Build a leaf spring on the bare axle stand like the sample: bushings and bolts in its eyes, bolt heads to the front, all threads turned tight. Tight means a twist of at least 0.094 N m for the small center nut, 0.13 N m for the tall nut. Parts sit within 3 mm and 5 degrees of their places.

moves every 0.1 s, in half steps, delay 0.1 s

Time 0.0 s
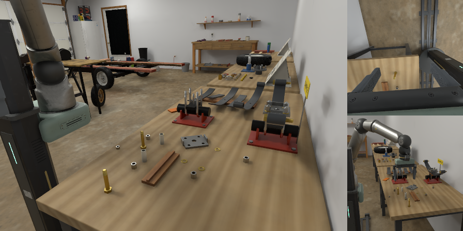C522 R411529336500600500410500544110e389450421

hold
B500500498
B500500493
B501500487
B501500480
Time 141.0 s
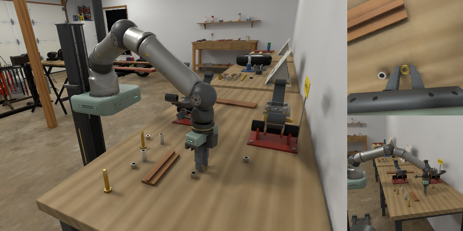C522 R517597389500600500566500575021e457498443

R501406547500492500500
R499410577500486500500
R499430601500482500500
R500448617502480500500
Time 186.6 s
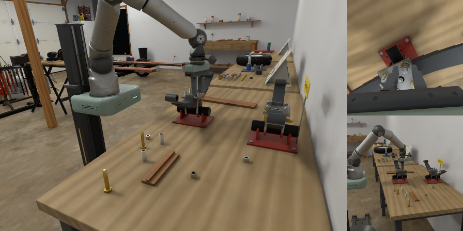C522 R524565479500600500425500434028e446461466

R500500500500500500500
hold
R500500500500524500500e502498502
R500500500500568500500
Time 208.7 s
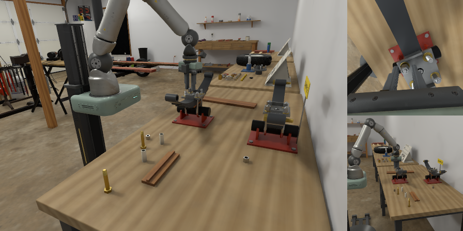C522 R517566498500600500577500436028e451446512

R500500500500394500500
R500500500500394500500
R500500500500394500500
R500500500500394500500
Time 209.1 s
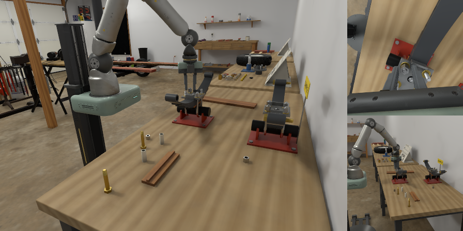C522 R517566498500600500599500511028e450446507

R500500500500394500500e496504471
R500500500500394500500
R500500500500396500500
R500500500500394500500
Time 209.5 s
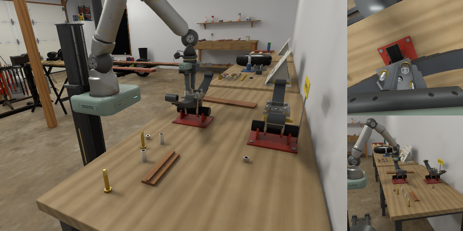C522 R517565498500600500561500579028e449447502

R498500500500394500500
R498500500500394500500
R500500500500394500500
R502500500500396500500
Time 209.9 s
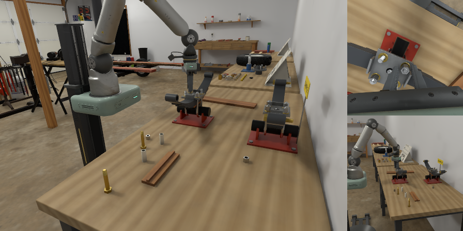C522 R517565498500600500485500599028e449448497

R500500500500396500500
R500500500500394500500e495508465
R500500500500394500500
R500500498500394500500
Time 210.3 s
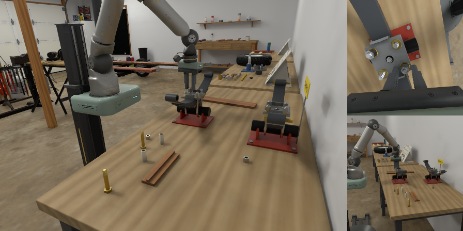C522 R517565498500600500418500557028e448449490

R500500500500394500500
R500500500500394500500
R500500500500396500500
R500500500500396500500
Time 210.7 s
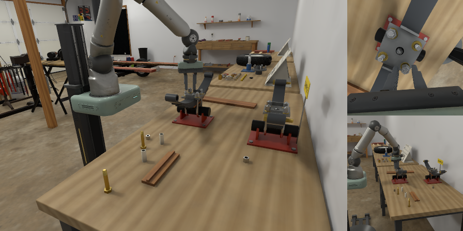C522 R517565498500600500404500471028e447452481

R500500500500394500500e495520455
R500500500500418498500
R500500500500462500500
R500500502500490500500
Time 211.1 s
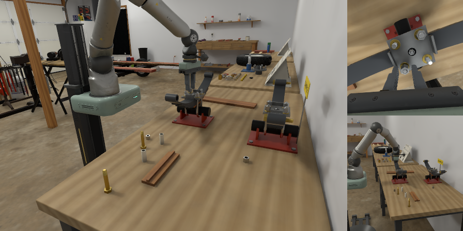C522 R517565498500600500434500424028e446455474

hold
R500500500500502500472
hold
R500500500
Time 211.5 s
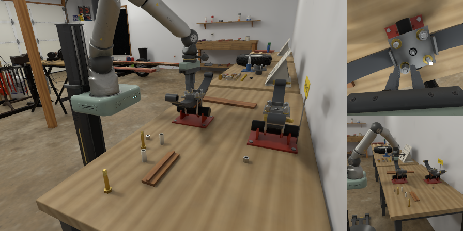C522 R517565498500600500435500424016e446456474

hold
R500500500500524500500
R500500500500566500500
R500500500500596500500
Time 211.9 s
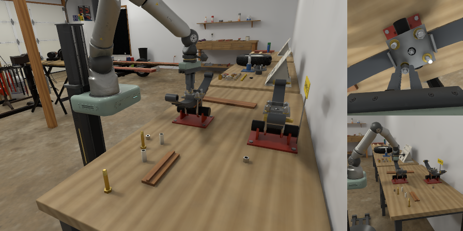C522 R517565498500600500419500441016e447454477

R500500500500604500500
R500500500500606500500
R500500500500606500500
R500500500500606500500
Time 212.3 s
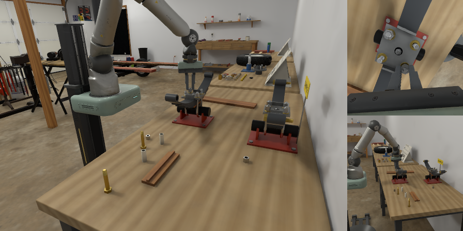C522 R517565498500600500400500507016e447451484

R502500500500606500500
R502500500500604500500
R502500500500604500500
R502500500500606500500
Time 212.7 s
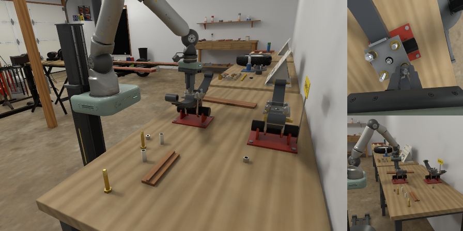C522 R517565498500600500444500583016e448448493

R502500500500606500500e503496521
R502500500500606500500
R502500500500606500500
R502500500500606500500
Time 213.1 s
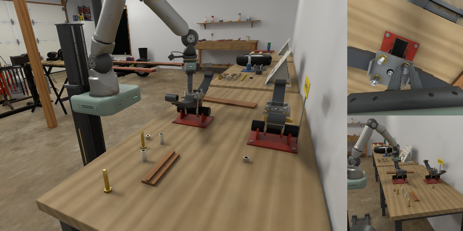C522 R517565498500600500521500598016e449447498

R502500500500604500500
R502500498500604500500
R502500498500606500500
R502500498500606500500
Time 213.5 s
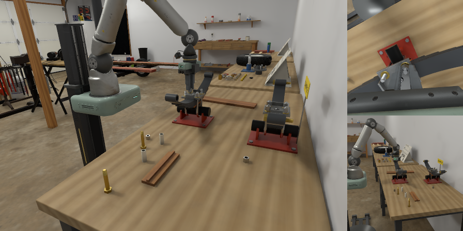C522 R517565498500600501579500561016e449447502

R502500498500606500500
R502500498500606500500
R502500498500606500500
R500500498500604500500
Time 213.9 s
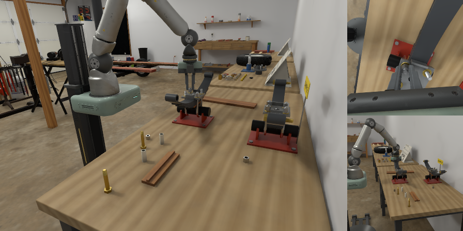C522 R517565498500600501597500475016e450446509

R500500498500606500500
R500500498500606502500
R500500498500606502500e506502515
R500500498500580500500
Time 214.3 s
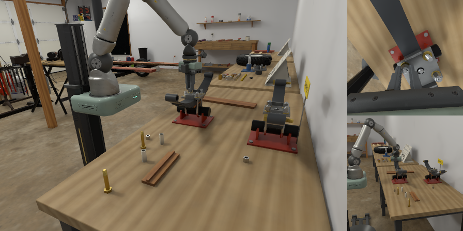C522 R517566498500600500549500413016e451447513

R500500498500538500500
hold
hold
R500500498498500500512
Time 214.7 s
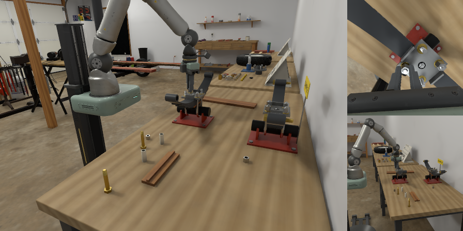C522 R517566498500600500534500406016e452447514

hold
R500500500
hold
R500500500500492500500
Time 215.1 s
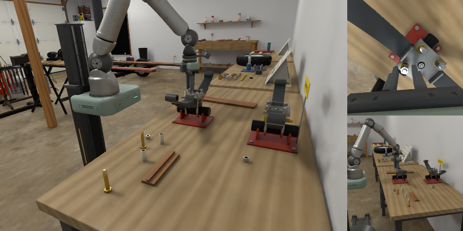C522 R517565498501600500533500406028e451446514

R500500500500454500500
R500500500500414500500
R500500500500398500500
R500500500500396500500
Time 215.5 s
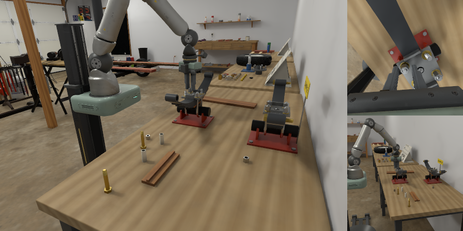C522 R517566498501600500577499436028e451446511

R500500500500394500500
R500500500500394502500
R500500500500394502500
R500500500500394500500
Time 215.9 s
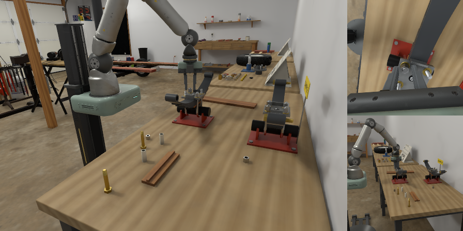C522 R517565498500600500599500511028e450447507

R498500500502394500500
R500500500500396500500
R500500500500396500500
R500500502500394500500e497504469
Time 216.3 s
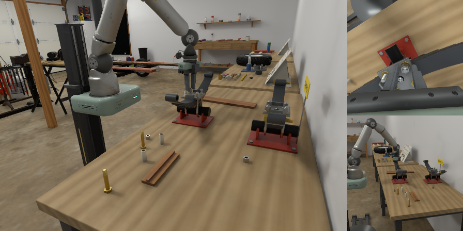C522 R517565498500600500561500579028e449447502

R500500500500394500500
R500500498500394500500
R500500500500394500500
R500500500500394500500
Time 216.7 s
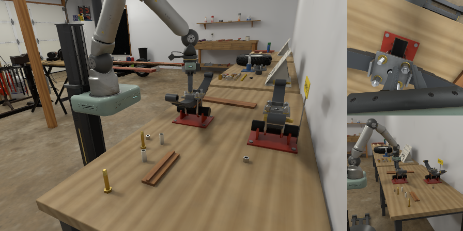C522 R517565498500600500485500599028e449448496

R500500500500396500500
R500500500500396500500
R500500500500394500500
R500500500500394500500
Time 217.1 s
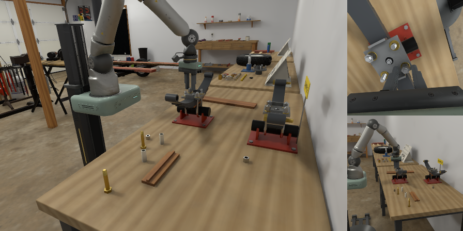C522 R517565498500600500425500566028e448449491

R500500500500394500500
R500500500500394500500e496514461
R500500500500396500500
R500500500500396500500
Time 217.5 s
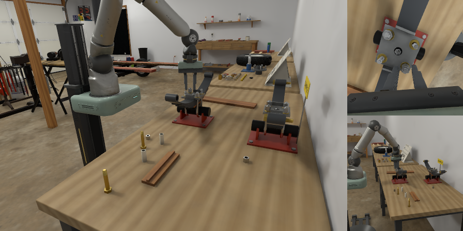C522 R517565498500600500400500491028e447451484

R500500500500394500500
R500500500500400500500
R500500500500440500500
R500500500500480500500
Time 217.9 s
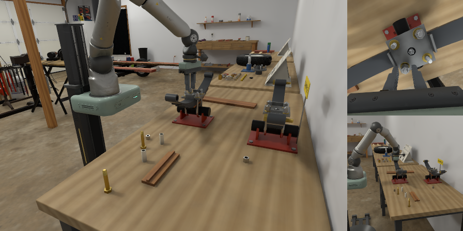C522 R517565498500600500433500426028e447455476

hold
R500500500500500500472
hold
hold
hold
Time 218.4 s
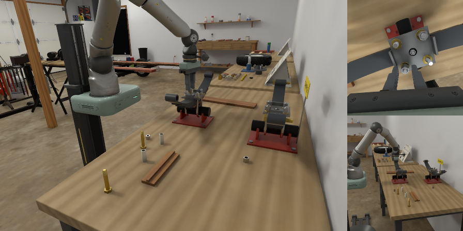C522 R517565498500600499436500423019e446455475

hold
hold
R500500500500508500500
R500500500500546500500
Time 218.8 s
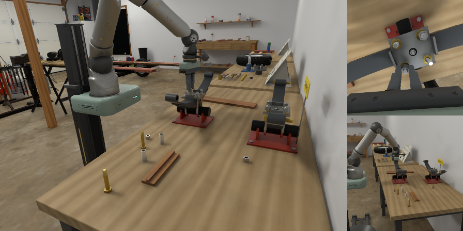C522 R517565498500600500435500424016e446455475

R500500500500586500500
R500500500500602500500
R500500500500604500500
R500500500500606500500e503488533
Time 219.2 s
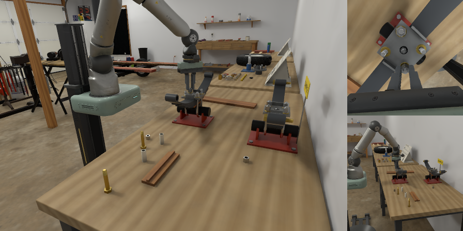C522 R517565498500600500401500487016e447452483

R500500500498606500500
R502500500498604500500
R502500500500604500500
R502500500500606500500
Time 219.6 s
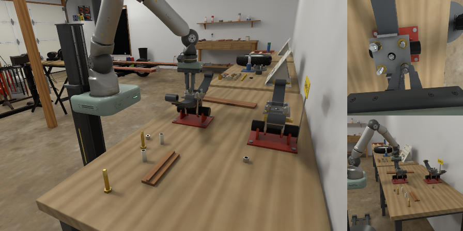C522 R517565498500600500416500554016e448450488

R502500500500606500500
R502500500500606500500
R502500500500606500500
R502500500500606500500
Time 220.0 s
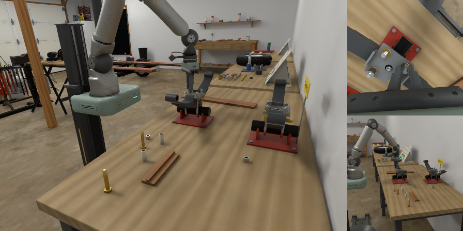C522 R517565498500600500491500600016e449448497

R502500500500606500500
R502500498500604500500
R502500498500604500500
R502500498500606500500
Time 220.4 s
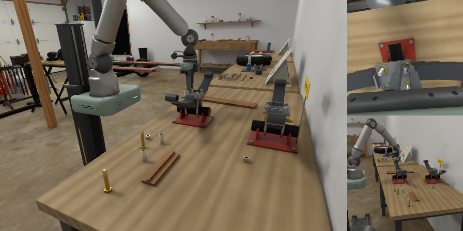C522 R517565498500600501557500582016e449447501

R502500498500606500500e504498517
R502500498500606500500
R502500498500606500500
R502500498498604500500
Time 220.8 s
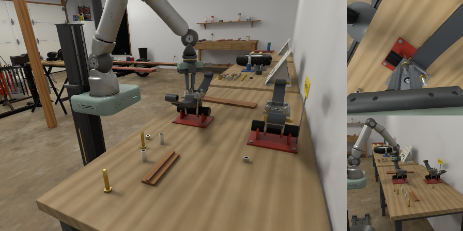C522 R517565498500600501600500505016e450446507

R500500498498606500500
R500500498500606500500
R500500498500604500500
R500500498500606500500
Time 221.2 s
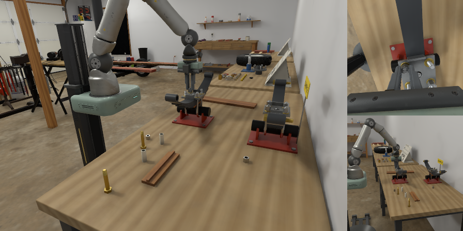C522 R517565498500600501573500432016e451446512

R500500498500600500500
R500500498500560500500
R500500498500520500500
hold
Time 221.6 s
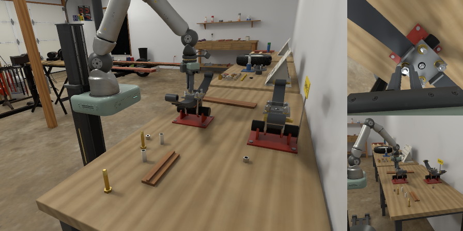C522 R517565498501600500534500406016e452446515

hold
R500500498500500500512
hold
hold
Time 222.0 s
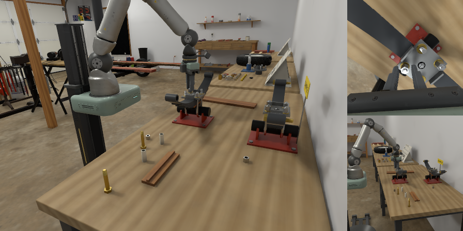C522 R517565498501600500533500406028e452446515

hold
R500500502500474500500
R500500502500432500500
R500500500500404500500
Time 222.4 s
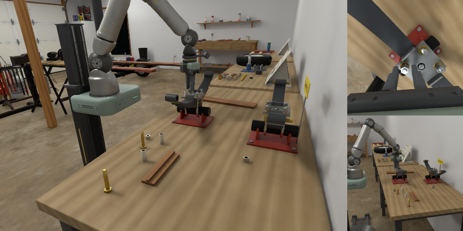C522 R517566498501600500555500416028e451446514

R500500500500396500500e496500471
R500500500500394500500
R500500500500394500500
R500500500500394500500
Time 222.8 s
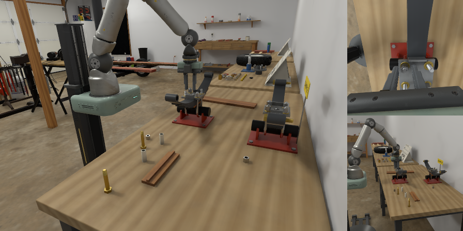C522 R517565498500600501596500471028e451446509

R500500500500394500500
R500500500500394500500
R500500500500394500500
R498500500500396500500
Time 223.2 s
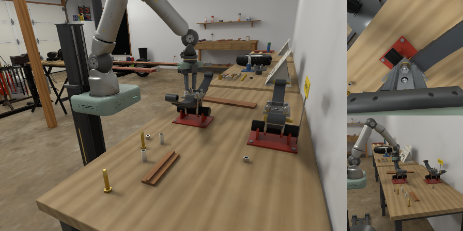C522 R517565498500600500587500549028e450447505

R498500500500396500500
R500500500500394500500
R500500500500394500500
R500500500500394500500e497506469
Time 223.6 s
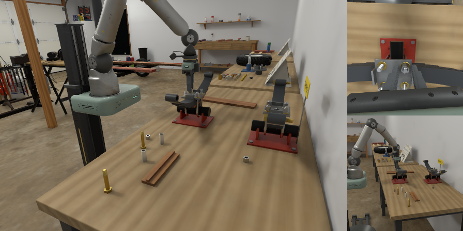C522 R517565498500600500515500599028e449447499

R500500500500394500500
R500500500500396500500
R500500500500396500500
R500500500500394500500
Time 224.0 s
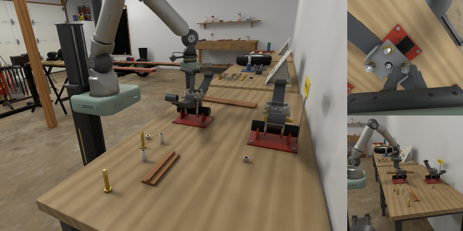C522 R517565498500600500439500579028e448449492

R500500500500394500500
R500500500500394500500
R500500500500394500500
R500500500500394500500e496514459
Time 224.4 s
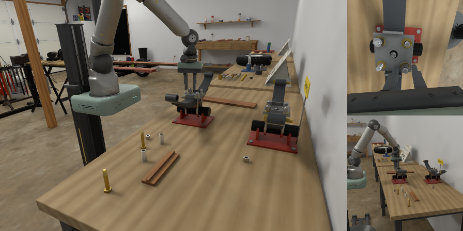C522 R517565498500600500401500510028e447451485

R500500500500396500500
R500500498500396500500
R500500500500394500500
R500500502500418500500
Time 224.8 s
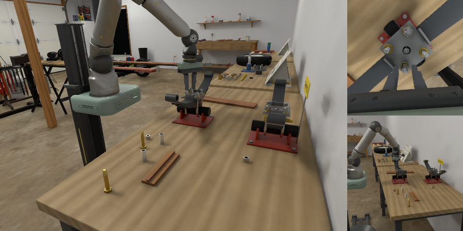C522 R517565498500600499417500444028e447453479

R500500500500462500500
hold
hold
R500500500500500500472
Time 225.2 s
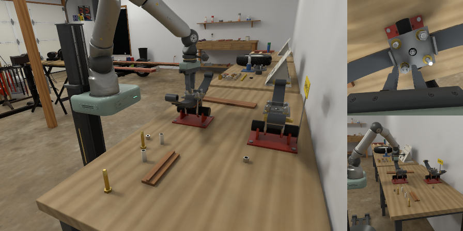C522 R517565498500600499435500424028e446455474

hold
hold
R500500500
R500500500500526500500
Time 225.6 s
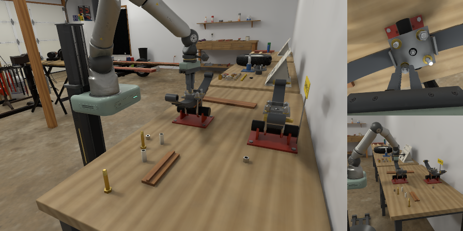C522 R517565498500600499436500423016e446455475

R500500500500570500500
R500500500500600500500
R500500500500608500500
R500500500500608500500
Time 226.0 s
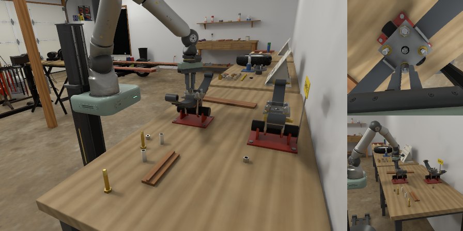C522 R517565498500600500402500479016e447452482

R500500500500608500500
R500500500500610500500
R502500500500610500500
R502500500500608500500e504494527
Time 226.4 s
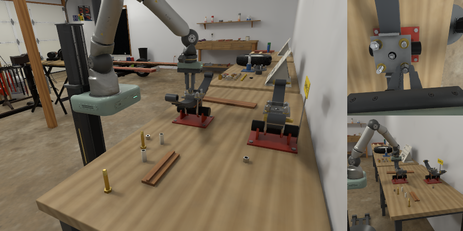C522 R517565498500600500419500558016e448449490

R502500500500608500500
R502500500500608500500
R502500500500610500500
R502500500500610500500
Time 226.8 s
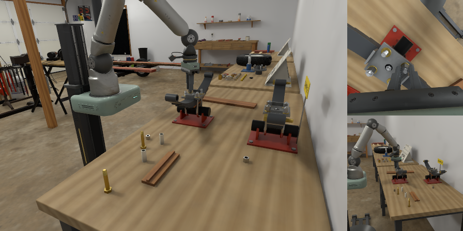C522 R517565498500600500488500599016e449448497

R502500500500608502500
R502500500500608502500
R502500498500610500500
R502500498500610500500
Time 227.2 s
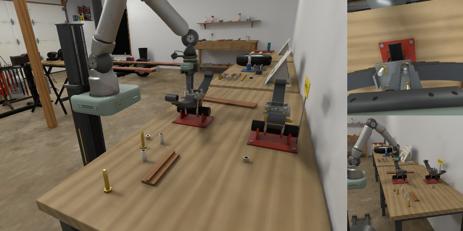C522 R517565498499600501566500575016e450447502

R502500498498608500500
R502500498498608500500
R502500498498610500500
R502500498500610500500e502500516
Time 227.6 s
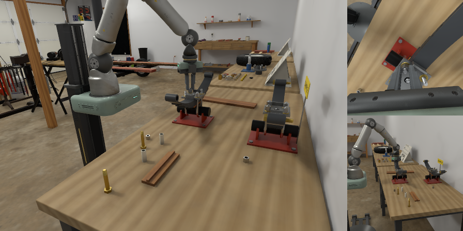C522 R517565498500600501599500514016e450447506

R502500498500610500500
R500500498498612500500
R500500498498612500500
R502500500500588500500
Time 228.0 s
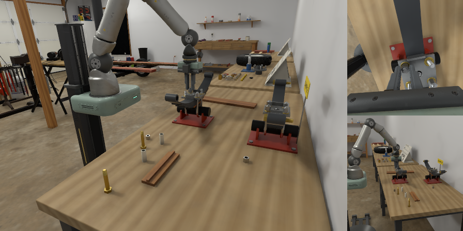C522 R517565498500600500577500437018e451447511

R502500498500544500500
hold
R500500498
hold
